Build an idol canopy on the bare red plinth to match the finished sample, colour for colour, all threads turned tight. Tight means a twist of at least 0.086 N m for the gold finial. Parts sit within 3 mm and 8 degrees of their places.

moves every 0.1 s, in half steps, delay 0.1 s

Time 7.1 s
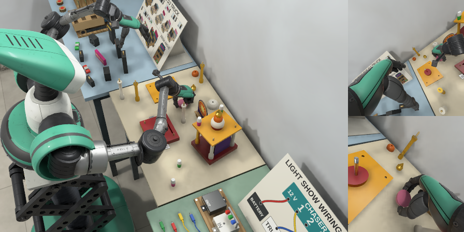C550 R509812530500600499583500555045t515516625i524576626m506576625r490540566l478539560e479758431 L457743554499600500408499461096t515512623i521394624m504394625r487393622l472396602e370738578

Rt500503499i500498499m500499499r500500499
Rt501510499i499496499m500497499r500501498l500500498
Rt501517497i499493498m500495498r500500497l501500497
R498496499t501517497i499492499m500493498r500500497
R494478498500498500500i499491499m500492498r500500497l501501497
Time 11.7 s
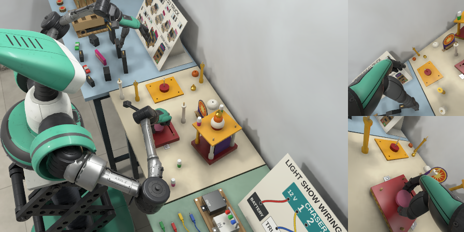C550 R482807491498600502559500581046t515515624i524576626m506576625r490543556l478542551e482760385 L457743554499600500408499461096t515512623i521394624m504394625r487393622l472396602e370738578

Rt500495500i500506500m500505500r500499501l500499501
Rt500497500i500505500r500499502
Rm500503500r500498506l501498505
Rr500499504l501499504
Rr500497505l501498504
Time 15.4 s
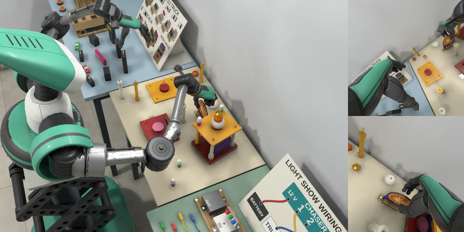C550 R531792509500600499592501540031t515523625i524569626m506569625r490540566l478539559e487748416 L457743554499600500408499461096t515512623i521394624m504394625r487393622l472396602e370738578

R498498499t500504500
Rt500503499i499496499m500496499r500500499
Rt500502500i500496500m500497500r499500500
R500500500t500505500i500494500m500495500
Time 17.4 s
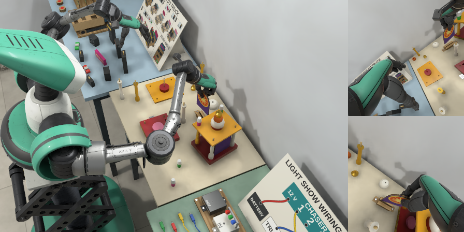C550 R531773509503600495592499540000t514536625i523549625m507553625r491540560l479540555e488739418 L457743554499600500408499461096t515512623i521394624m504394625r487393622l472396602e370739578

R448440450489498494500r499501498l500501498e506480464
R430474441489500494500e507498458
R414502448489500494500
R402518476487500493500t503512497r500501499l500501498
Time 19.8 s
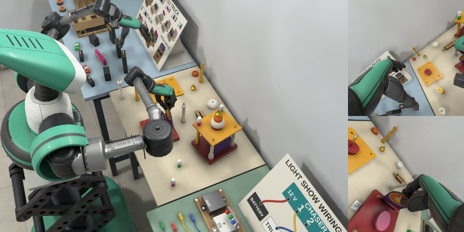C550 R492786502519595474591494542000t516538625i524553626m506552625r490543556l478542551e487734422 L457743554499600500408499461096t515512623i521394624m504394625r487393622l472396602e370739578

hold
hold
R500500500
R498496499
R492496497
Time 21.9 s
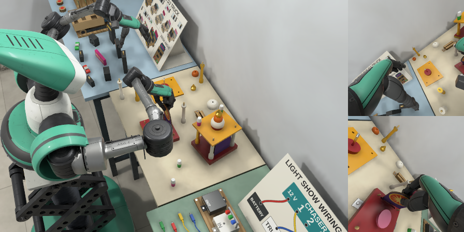C550 R491787501519595474591493542000t515538625i524552626m507553625r490543556l478542551e487733422 L457743554499600500408499461096t515512623i521394624m504394625r487393622l472396602e370739578

hold
hold
hold
R504502495504502506500
R509504493509504512500
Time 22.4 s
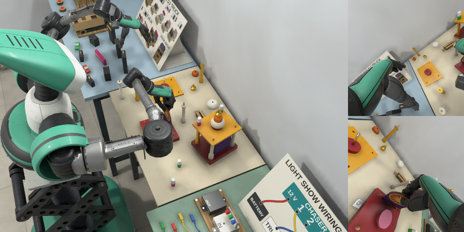C550 R491788501519595474591493542000t515538625i524552626m507553625r490543556l478542551e487734422 L457743554499600500408499461096t515512623i521394624m504394625r487393622l472396602e370739578

R510506489517502512500
R510506484522500510500
R506506483522500510500
R505506485518500509500
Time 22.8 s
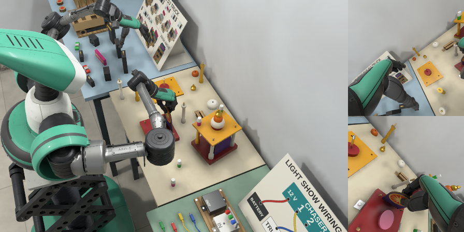C550 R493789500511598484592496540000t515538625i524552626m507553625r490543556l478542551e489736414 L457743554499600500408499461096t515512623i521394624m504394625r487393622l472396602e370739578

R507506486517500506500
R505508485515500505500
R504508489509500505500
R502506494
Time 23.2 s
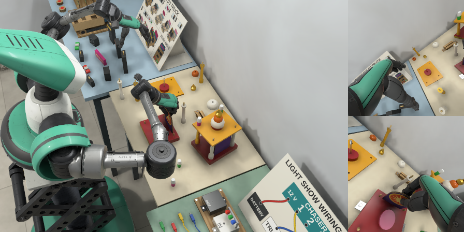C550 R494791497505600497592496539000t515538625i524552626m507553625r490543556l478542551e489739404 L457743554499600500408499461096t515512623i521394624m504394625r487393622l472396602e370739578

R501504498
hold
hold
hold
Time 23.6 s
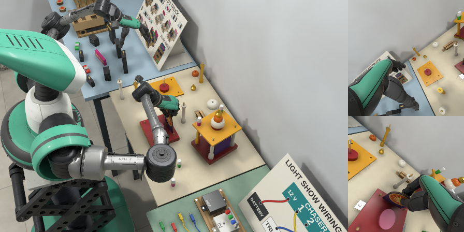C550 R494792496504600499592497539000t515538625i524552626m507553625r490543556l478542551e489740402 L457743554499600500408499461096t515512623i521394624m504394625r487393622l472396602e370739578

Rt501506498i500497499m499497499
Rt499500500i500499500m500499500
R498500499t500499500i500501500m500501500
Rt500498500i499502500m500502500
Rt500498500i500503500m500503500
Rt500498500i501508501m500503500
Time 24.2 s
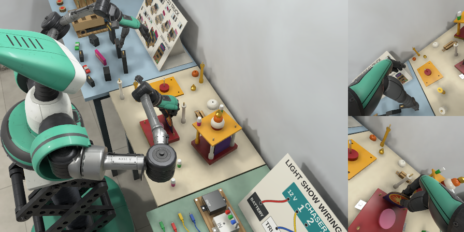C550 R494792496504600499592497539002t515535625i524552626m507554625r490543556l478542551e489740402 L457743554499600500408499461096t515512623i521394624m504394625r487393622l472396602e370739578

Rt500493499i501512499m500508500r500499502l500499503
Ri499510498r500498506
Rt500497499i500510499m500506500r500499505l501498506
Ri500504500r500499503l500499503
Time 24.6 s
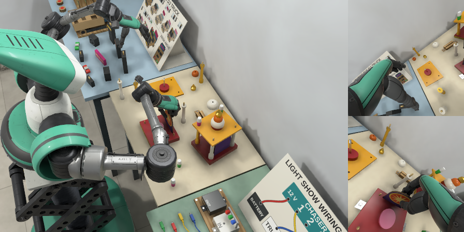C550 R494792496504600498592497539015t515530624i524559626m506561625r490542558l478541553e489740402 L457743554499600500408499461096t515512623i521394624m504394625r487393622l472396602e370739578

Rr500500502
Rr500500502l500500502
Rr500500502
Rr500500502
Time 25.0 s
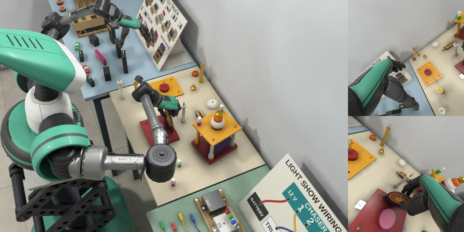C550 R494792496504600498592497539018t515530624i524564626m506563625r490541563l478540557e489740402 L457743554499600500408499461096t515512623i521394624m504394625r487393622l472396602e370739578

Rr500500502l500500502
R498498499
Rr500499501
Rr500499501l501500501
Rl501499501
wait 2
R500484500t500494500i500506499m500506500
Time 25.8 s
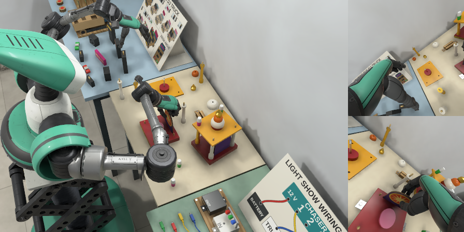C550 R494792496504600498592497539018t515530624i524564626m506563625r490540566l479539560e489740402 L457743554499600500408499461096t515512623i521394624m504394625r487393622l472396602e370739578

R500466500m500507500
R500450500
R506444502i500502500
R527450518501500503500
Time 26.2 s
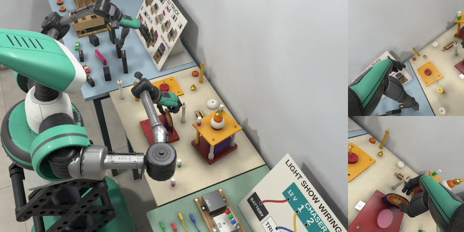C550 R494785496504600499592497539029t515525624i524569625m507569625r490540566l479539560e490737402 L457743554499600500408499461096t515512623i521394624m504394625r487393622l472396602e370739578

R552462533501500504500
R562478539501500504500
R561492537501500503500
R545504529
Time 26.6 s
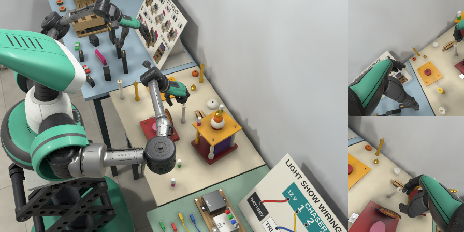C550 R503777502501600498592500539030t515524624i524569625m507570625r490540566l479539560e489733407 L457743554499600500408499461096t515512623i521394624m504394625r487393622l472396602e370739578

R527510518502500501500
R513508507
R504502501
R500500500
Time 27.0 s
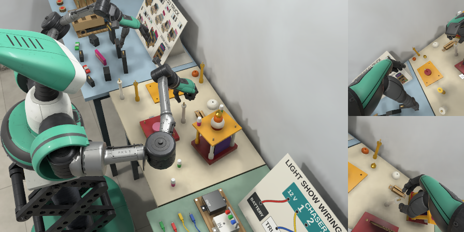C550 R510779506500600499592501539030t515524624i524569625m507570625r490540566l479539560e489734410 L457743554499600500408499461096t515512623i521394624m504394625r487393622l472396602e370739578

hold
R500504500
R498524499
R498546499
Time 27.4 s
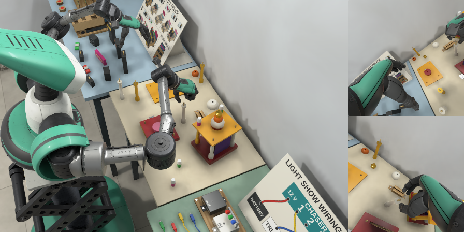C550 R510780507500600499592500539030t515524624i524569625m507570625r490540566l479539560e489734410 L457743554499600500408499461096t515512623i521394624m504394625r487393622l472396602e370739578

R498554499
R500548500
R500540500
R500532500
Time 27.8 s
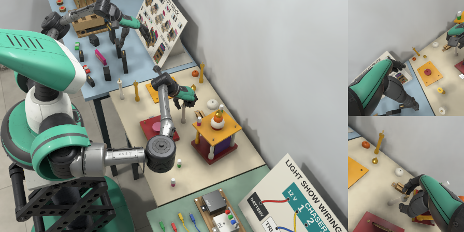C550 R510791506500600499592500539030t515524624i524569625m507570625r490540566l479539560e489738410 L457743554499600500408499461096t515512623i521394624m504394625r487393622l472396602e370739578

R500518500
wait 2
Rt500502500i500498500m500498500
Rt500504500i500496500m500496500
hold
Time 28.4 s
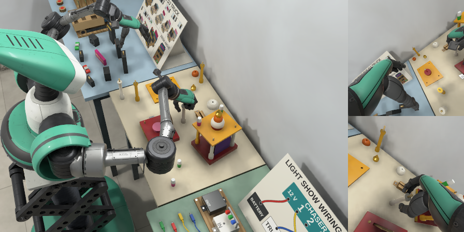C550 R510794507500600499592500539030t515524624i524569625m507570625r490540566l479539560e489740410 L457743554499600500408499461096t515512623i521394624m504394625r487393622l472396602e370739578

Rt500504500i500496500m500496500
Rt500503500i500496500m500496500
Rt500503500i500496500m500496500
Rt500503500i500496500m500496500
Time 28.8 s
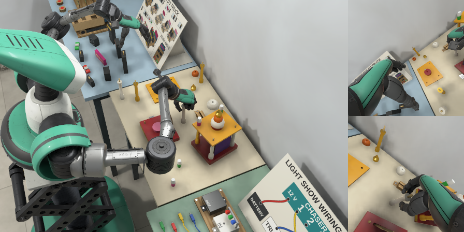C550 R510794507500600499592500539020t515529624i524564625m506565625r490540566l479539560e489740410 L457743554499600500408499461096t515512623i521394624m504394625r487393622l472396602e370739578

Rt500503500i500496500m500496500
Rt500503500i500496500m500496500
Rt500503500i500496500m500496500
Rt500503500i500496500m500495500
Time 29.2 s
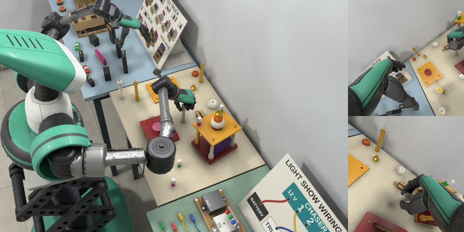C550 R510794507500600499592500539012t515532624i524559625m506560625r490540566l479539560e489740410 L457743554499600500408499461096t515512623i521394624m504394625r487393622l472396602e370739578

Rt500504500i500495500m500495500
Rt500499500i499500500m500498500
Rt500504499i499499499m500499499l500500499
Rt501509497i499498498m499498498r500500498l500500498
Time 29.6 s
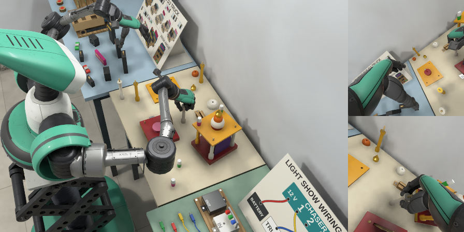C550 R510794507500600499592500539008t515533625i524556626m507556626r490540566l479539560e489740410 L457743554499600500408499461096t515512623i521394624m504394625r487393622l472396602e370739578

Rt501513496i499495498m499496498r500500497l501500497
R498496499
R491486501t500510497m500495498r500500497l501501497
R482474502i499494498r500500497
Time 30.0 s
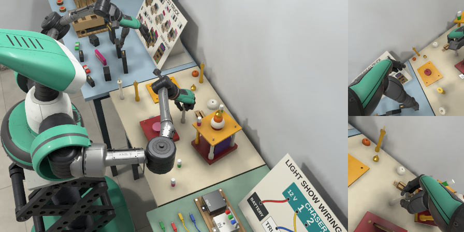C550 R510794507500600499592500539006t515535624i524557625m506556625r490540563l479539557e489740410 L457743554499600500408499461096t515512623i521394624m504394625r487393622l472396602e370739578

R466464507501500498500l500500498
R451458512501500496500r500500497l500500498
R439452516501500496500e496488522
R432452518501500496500r500501497l500501498
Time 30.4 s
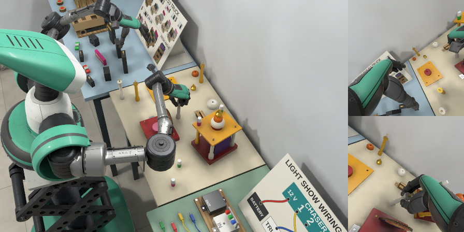C550 R503787508502600500592498539006t515535624i524556625m506556625r491540560l479539555e489737412 L457743554499600500408499461096t515512623i521394624m504394625r487393622l472396602e370739578

R431466514
R440482506499500497500
R467506499r499501498l500501498
R487524493
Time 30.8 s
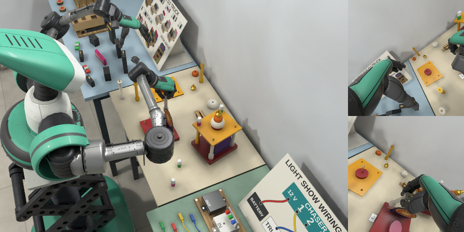C550 R489779511504600501592496539006t515535624i524556625m506556625r491541558l479540553e488735417 L457743554499600500408499461096t515512623i521394624m504394625r487393622l472396602e370738578

R498522493500500500500
Rr500502499l500501499
hold
hold
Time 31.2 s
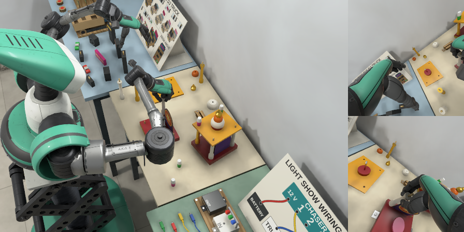C550 R488783510505600501592495539006t515535624i524556625m506556625r490542556l478541551e488736417 L457743554499600500408499461096t515512623i521394624m504394625r487393622l472396602e370738578

R501502496
R503504492
R500506494
R499508497
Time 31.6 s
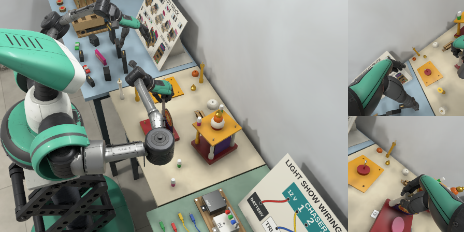C550 R488783509505600501592495539006t515535624i524556625m506556625r490543556l478542550e488737416 L457743554499600500408499461096t515512623i521394624m504394625r487393622l472396602e370738578

R500510500
R500510500
hold
hold
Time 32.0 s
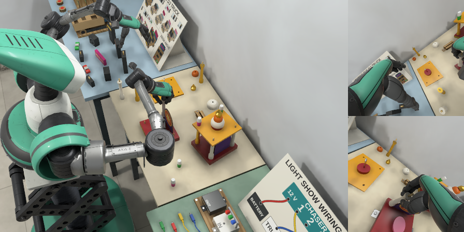C550 R488786509505600501592495539006t515535624i524556625m506556625r490543556l478542550e488737416 L457743554499600500408499461096t515512623i521394624m504394625r487393622l472396602e370738578

hold
R500510500
R500522500
R498516499
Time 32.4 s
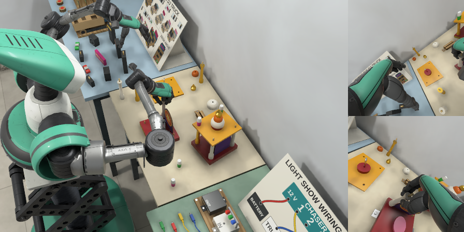C550 R488787509505600501592495539006t515535624i524556625m506556625r490543556l478542550e488738416 L457743554499600500408499461096t515512623i521394624m504394625r487393622l472396602e370738578

hold
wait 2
Rt500505499i499498500m500497499
R502500501t500499500i500499500m500499500
Ri500501500m500501500
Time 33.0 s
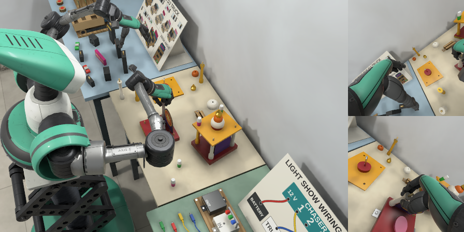C550 R488788509505600501592495539007t515535624i524557625m506556625r490543556l478542550e488739416 L457743554499600500408499461096t515512623i521394624m504394625r487393622l472396602e370738578

Rt500499500i500502500m500502500
Rt500499500i500503500m500503500
Rt500497500i500503500m500503500
Rt500491500i500509500m500510500r500498504l500498503
